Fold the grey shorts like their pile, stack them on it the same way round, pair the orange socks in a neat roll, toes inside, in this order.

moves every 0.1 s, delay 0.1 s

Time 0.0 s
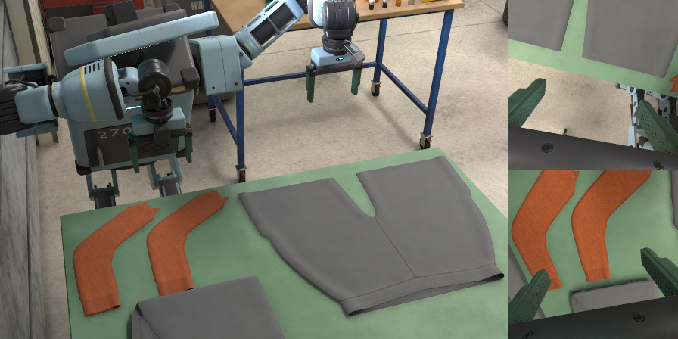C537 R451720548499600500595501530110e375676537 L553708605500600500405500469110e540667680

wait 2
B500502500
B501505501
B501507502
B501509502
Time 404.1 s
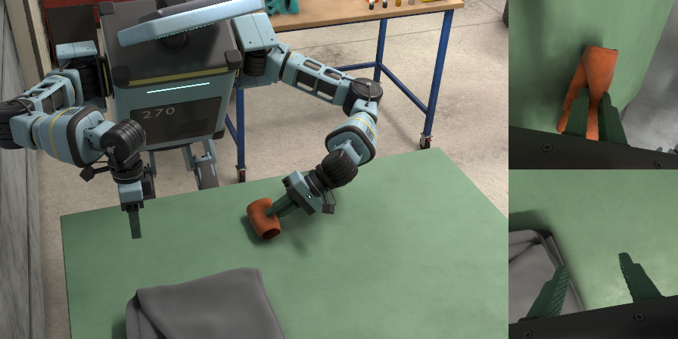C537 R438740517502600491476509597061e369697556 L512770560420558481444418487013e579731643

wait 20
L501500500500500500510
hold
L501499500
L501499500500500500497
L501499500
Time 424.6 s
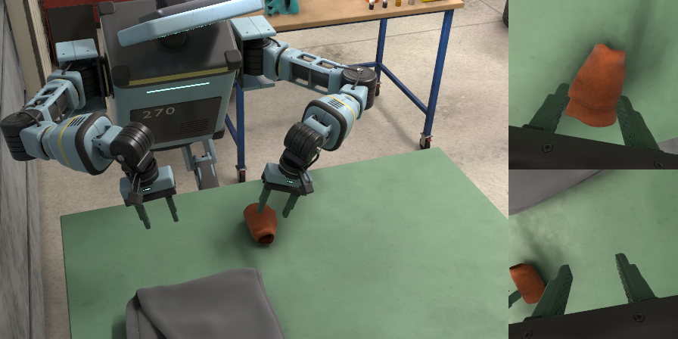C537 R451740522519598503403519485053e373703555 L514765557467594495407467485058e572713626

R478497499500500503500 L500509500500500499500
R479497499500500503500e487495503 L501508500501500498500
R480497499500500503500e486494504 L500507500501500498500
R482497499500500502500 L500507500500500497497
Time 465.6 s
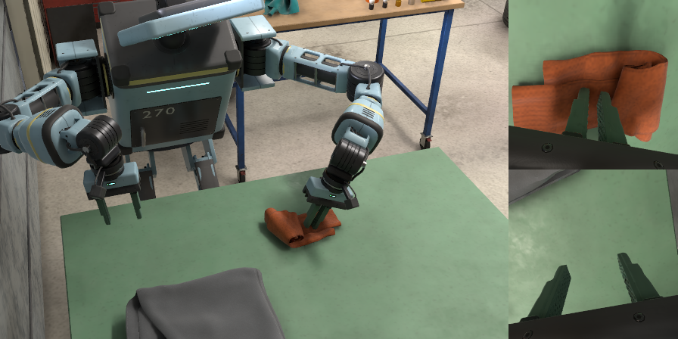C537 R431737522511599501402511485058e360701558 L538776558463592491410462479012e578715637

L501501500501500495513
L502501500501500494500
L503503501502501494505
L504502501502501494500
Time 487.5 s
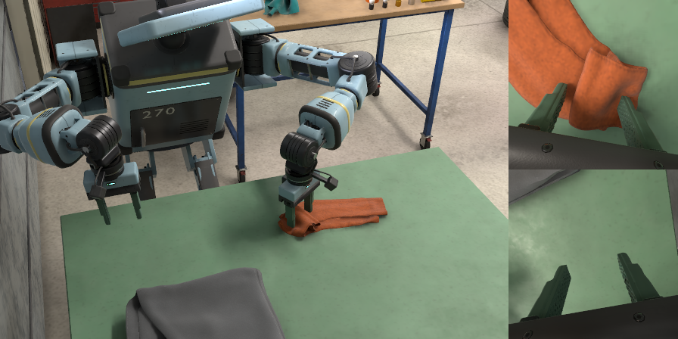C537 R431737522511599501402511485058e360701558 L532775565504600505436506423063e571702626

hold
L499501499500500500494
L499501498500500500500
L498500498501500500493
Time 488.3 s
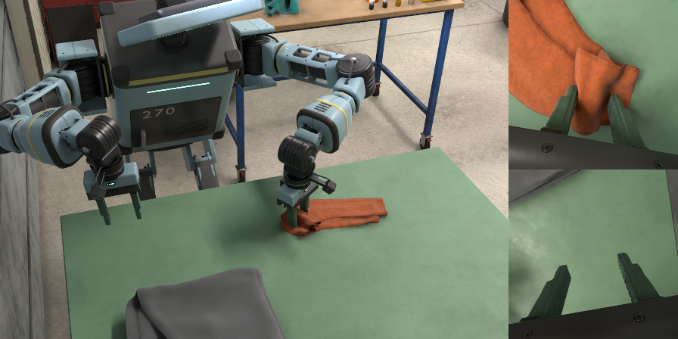C537 R431737522511599501402511485058e360701558 L531776564505600506436508423037e569703623

L498501497
L498501497502500499493
L497500497503500498500
L497500497503500497494
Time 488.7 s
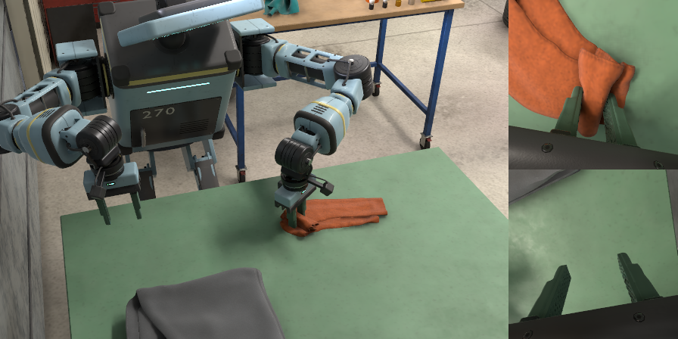C537 R431737522511599501402511485058e360701558 L530776563506599508436510424025e567703621

L497500497502500498500
L498500497502500498494
L499500498502500498500
L499500498502500499495
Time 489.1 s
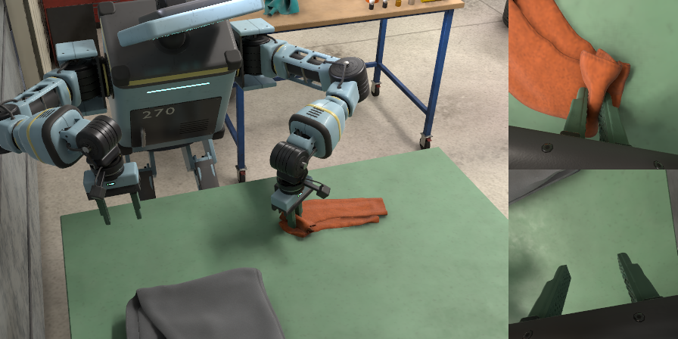C537 R431737522511599501402511485058e360701558 L529776561510599512437516424014e564703617

hold
L499500499500500500496
hold
L499500500499500500496
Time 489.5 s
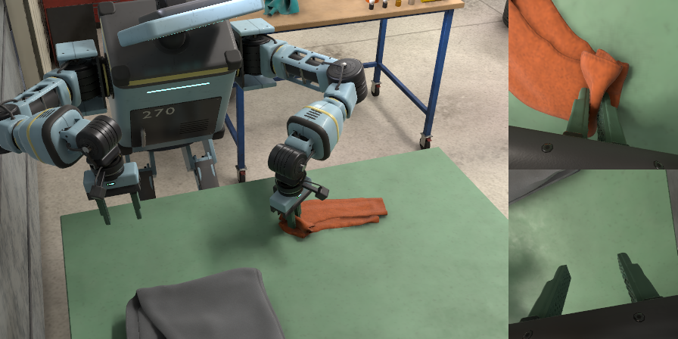C537 R431737522511599501402511485058e360701558 L528776561511598514437517424011e563703616

L499500500499500501504
L500500499499500501500
hold
hold
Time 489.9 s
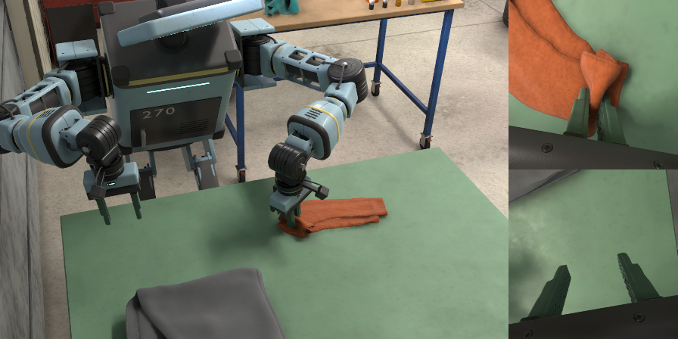C537 R431737522511599501402511485058e360701558 L528776560510599512437516424011e563703617

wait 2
L499496500
L499492500501500499500
L499490500
L499491499501500499500
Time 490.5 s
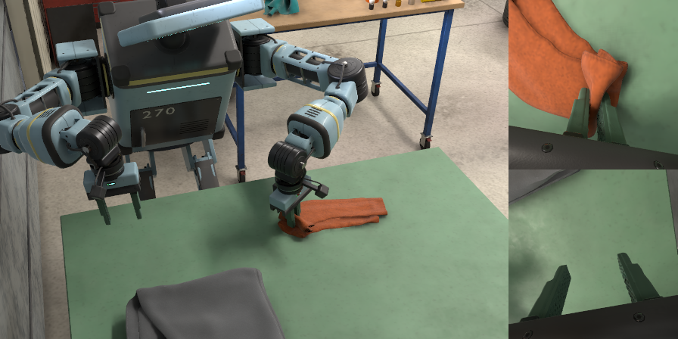C537 R431737522511599501402511485058e360701558 L528775560510599512437516424011e563702617

L499491498502501499500
L499492498502501498500
L499493498
L499494499502499499500
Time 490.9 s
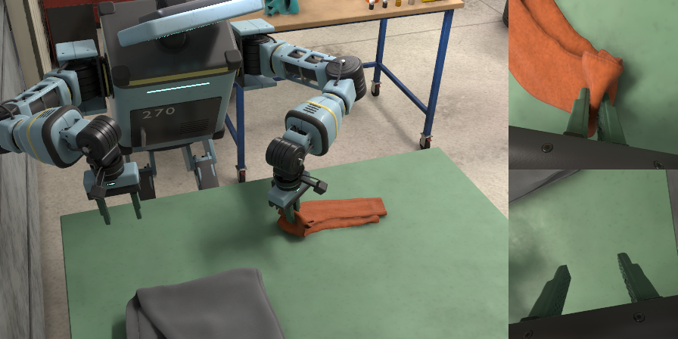C537 R431737522511599501402511485058e360701558 L527771560512598515437519425011e561700615

L498494498502500498500
L497495497502500498500
L498495497502500498500
L498495497502500498500
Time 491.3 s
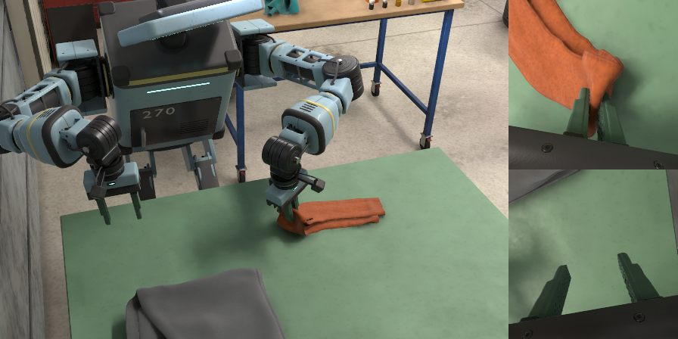C537 R431737522511599501402511485058e360701558 L527768559514597517437522425011e559699613

L498495496502500498500
L497496496502500498500
L497496495502500498500
L497496495503500498500e488495492
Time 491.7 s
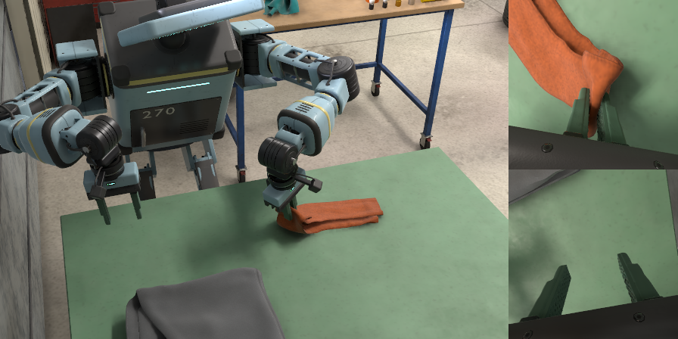C537 R431737522511599501402511485058e360701558 L525766557517596520438526426011e556699611

L496496495503500498500
L496497494502500498500
L496498494503500498500
L497498495503500497500
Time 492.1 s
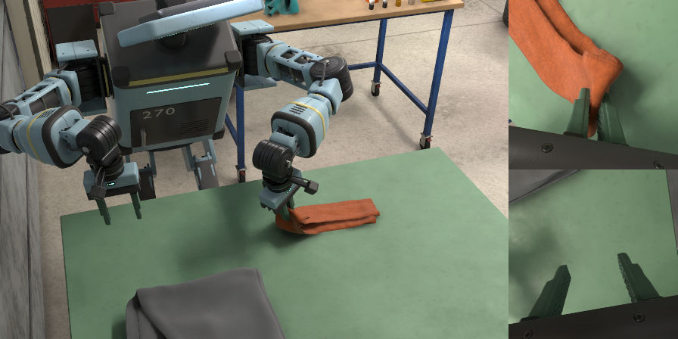C537 R431737522511599501402511485058e360701558 L524765555520595523439531427011e551697608

L498499497
hold
hold
hold
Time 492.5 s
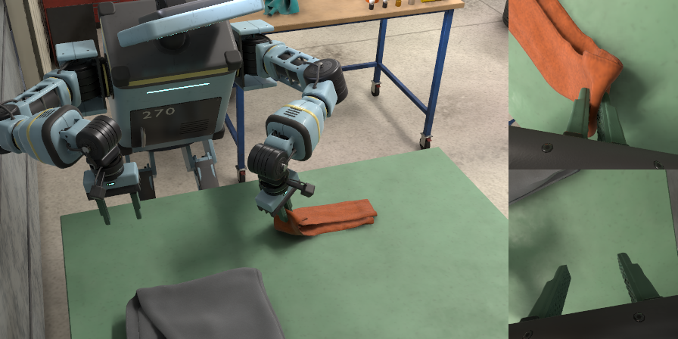C537 R431737522511599501402511485058e360701558 L523764553522594526440534428011e548697605

hold
L497502500
L494504500
L493505501500501500500
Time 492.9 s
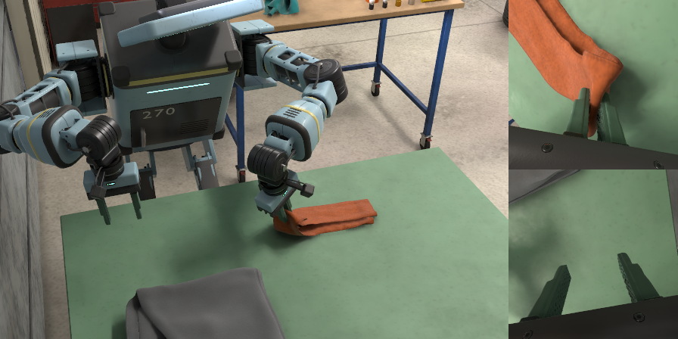C537 R431737522511599501402511485058e360701558 L522765553522594526440534428011e548698605

L493504501
L493504501
L493505501501501500500
L493506501
